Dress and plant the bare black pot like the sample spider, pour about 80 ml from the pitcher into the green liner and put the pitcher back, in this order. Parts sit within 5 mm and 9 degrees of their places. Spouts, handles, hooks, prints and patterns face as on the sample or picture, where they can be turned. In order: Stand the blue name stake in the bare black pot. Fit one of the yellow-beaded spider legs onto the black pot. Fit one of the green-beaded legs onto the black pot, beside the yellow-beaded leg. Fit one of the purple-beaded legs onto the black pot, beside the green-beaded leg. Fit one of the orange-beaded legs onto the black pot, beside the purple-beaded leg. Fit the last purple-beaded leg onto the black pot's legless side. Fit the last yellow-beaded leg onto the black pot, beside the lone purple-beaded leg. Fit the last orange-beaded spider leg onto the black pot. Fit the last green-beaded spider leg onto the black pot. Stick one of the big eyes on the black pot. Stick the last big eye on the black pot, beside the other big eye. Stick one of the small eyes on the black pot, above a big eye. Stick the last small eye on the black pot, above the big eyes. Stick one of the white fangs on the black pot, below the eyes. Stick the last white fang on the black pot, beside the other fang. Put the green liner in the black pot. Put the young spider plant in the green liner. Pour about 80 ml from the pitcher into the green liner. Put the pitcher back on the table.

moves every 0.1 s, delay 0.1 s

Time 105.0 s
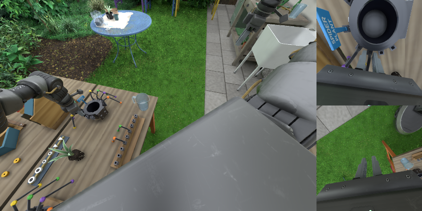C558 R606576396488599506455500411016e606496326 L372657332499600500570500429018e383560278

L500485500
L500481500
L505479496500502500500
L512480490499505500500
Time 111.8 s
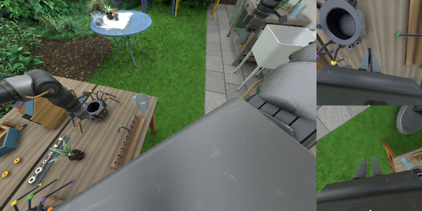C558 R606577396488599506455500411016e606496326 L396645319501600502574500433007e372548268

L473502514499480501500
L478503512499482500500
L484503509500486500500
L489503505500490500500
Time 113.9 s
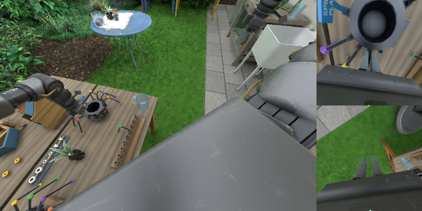C558 R606577396488599506455500411016e606496326 L380657327501600500595499468007e378559273

hold
L500504500500500500511
hold
hold
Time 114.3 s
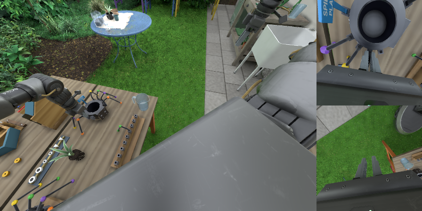C558 R606577396488599506455500411016e605496326 L380657328500600500595500468007e377559273

hold
hold
hold
L500496499
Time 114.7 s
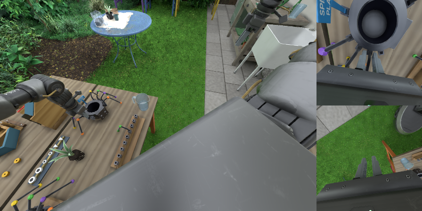C558 R606577396488599506455500411016e606496326 L380658327500600500595499468018e378560273

L500490499
L500485500500501500500
L500482500
L503482499500503499500
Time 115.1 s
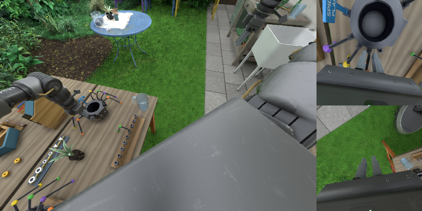C558 R606577396488599506455500411016e606496326 L380654327500600500595500468018e377558273

L507485498500507499500
L513489497501511499500
L518489496501515499500
L523489494501518498506
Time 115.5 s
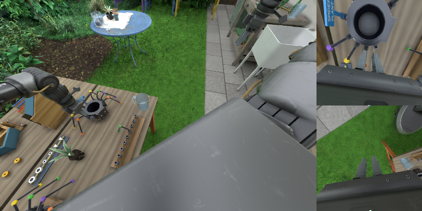C558 R606577396488599506455500411016e606496326 L383648327501600501591499458018e375553272

L527489492501521498500
L531489490502521499500
L535490488502521499500
L538491487501521499500e501488501
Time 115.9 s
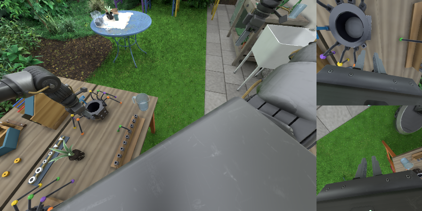C558 R606577396488599506455500411016e606496326 L393644324503600502578498438024e374549270

L540492486501521499500e505488504
L543493485501521499500
L546494485501521499500
L546496484501521499500
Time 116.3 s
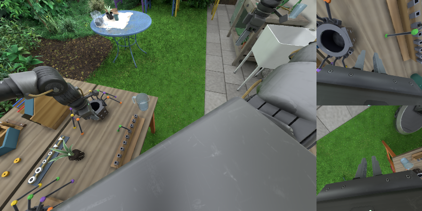C558 R606577396488599506455500411016e606496326 L408641319505600503557500418024e375544271

L546497483501521500500
L544499483500521500500
L544500484500521500500
L542502486500521500500
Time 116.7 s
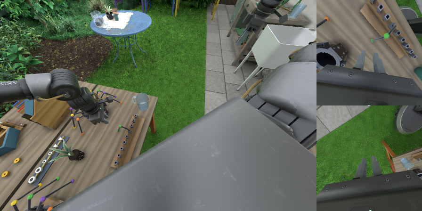C558 R606577396488599506455500411016e606496326 L428640312506600502528501404024e380543276

L540503487500521501500
L537504488500521501500
L533504489500521501500
L527504491500519501500
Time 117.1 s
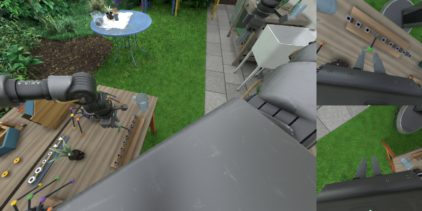C558 R606577396488599506455500411016e605496326 L443641307505600501500501400024e390543283

L522504493499518501500
L517505495499514500500
L513505497499509500500
L508504498500505500500
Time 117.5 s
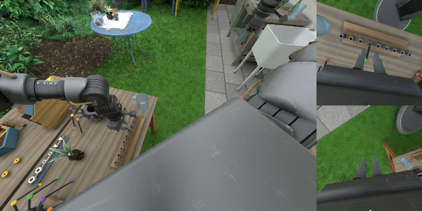C558 R606577396488599506455500411016e605496326 L452643304504600499478500403024e398544287

hold
hold
hold
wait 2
L500506500
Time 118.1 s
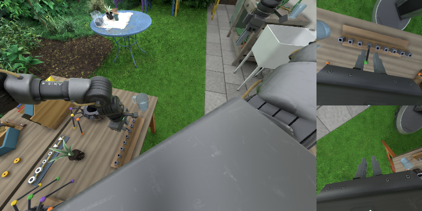C558 R606577396488599506455500411016e606496326 L453643304504600499475500403024e400545288

L500513501
L500523501
L499528501
L500527500
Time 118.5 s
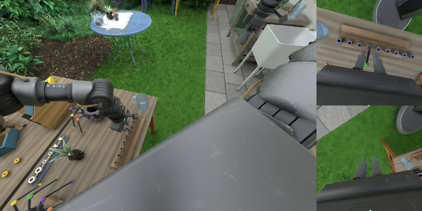C558 R606577396488599506455500411016e605496326 L453648304504600499475500403024e400549289

L500520500
L500510500
hold
hold
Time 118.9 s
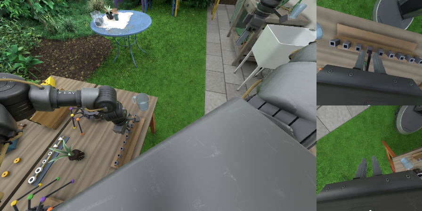C558 R606577396488599506455500411016e606496326 L453656304504600499475500403024e401555289

hold
L500500499500500500476
hold
hold
L500499500
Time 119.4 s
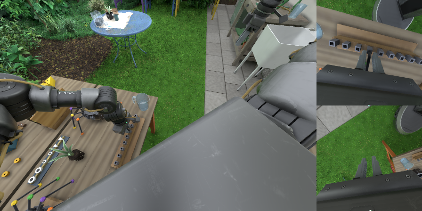C558 R606577396488599506455500411016e606496326 L453656304504600499475500403019e401555289

hold
hold
L500497500
L500492500
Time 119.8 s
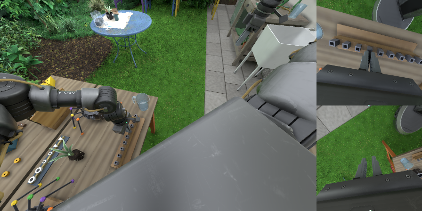C558 R606577396488599506455500411016e606496326 L453656304504600499475500403007e401555289

L500486500
L500482500
L498483500500498500500e497483500
L495488501500495500500
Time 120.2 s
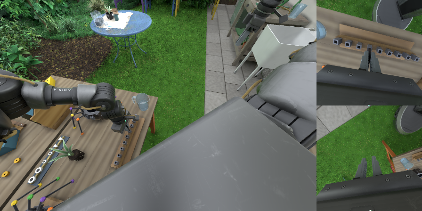C558 R606577396488599506455500411016e606496326 L453651304504600499475500403007e401552289

L491493503500491500500
L487496504500487499500
L484496506500483499500
L482496506499481499500
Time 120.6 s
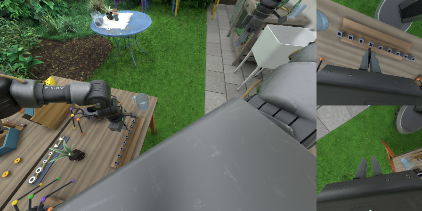C558 R606577396488599506455500411016e606497326 L449648306504600500488500401007e398549287

L480496506499480500500
L479496506500480500500
L477497507500480500500
L476498508500480500500
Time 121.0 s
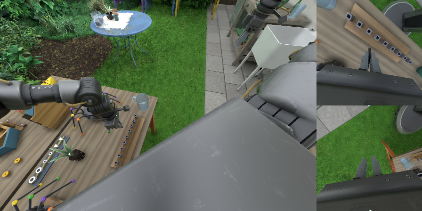C558 R606577396488599506455500411016e606497326 L442647308505600500515500401007e392549284

L475499508500479500500
L474499508500479500500
L474500508499480500500
L474500509499480500500
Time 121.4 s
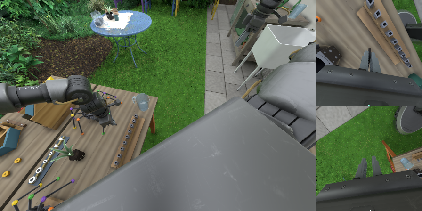C558 R606577396488599506455500411016e606497326 L432646311505600501542499409007e385549280

L474501509499480500500
L474501509500480500500
L473501508500480501500
L473501509500479501500
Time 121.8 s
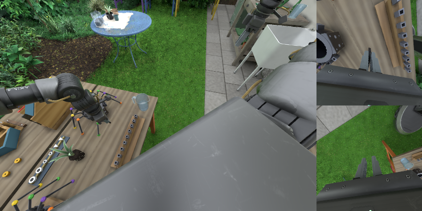C558 R606577396488599506455500411016e606497326 L422647315505600501565498424007e380550276

L473501509499479501500
L474501509499480500500
L474500509500480500500
L474500508500480501500
